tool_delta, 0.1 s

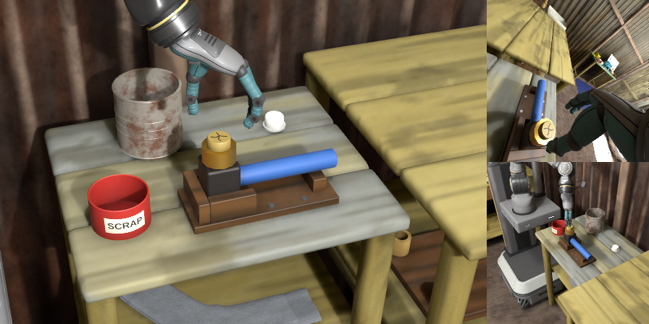R -23 507 805, 0 100 0, 96 0 -26, 61, tips 13 3 105, 18 76 106, 3 76 105. Base. Camera 666, 1 59 81, 100 -1 0

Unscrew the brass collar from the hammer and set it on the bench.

R503499504500501538501t500500500i500500500m500500500 B500500500
